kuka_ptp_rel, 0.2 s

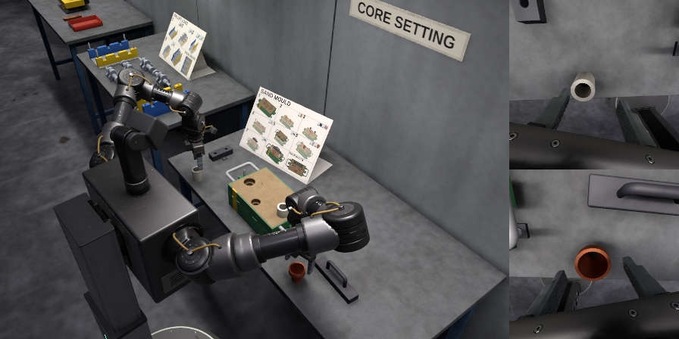R joints 113 39 -126 127 -63 3 -16, 425 -278 89, -1 0 -100, 16 -99 0, 82. L joints 115 51 -124 114 -71 8 -51, 466 375 108, 0 0 -100, -35 -94 0, 68. Torso joints 737. Base. Camera -273 -902 1269, 49 59 -64, 77 -64 -1

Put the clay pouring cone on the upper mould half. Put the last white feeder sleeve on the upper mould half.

R: PTP_REL {A1 0.04, A2 0.12, A3 -0.02, A4 0.09, A5 0.00, A6 -0.04, A7 -0.04}
L: PTP_REL {A1 -2.07, A2 0.83, A3 -0.44, A4 -2.25, A5 1.03, A6 -1.33, A7 -2.85}
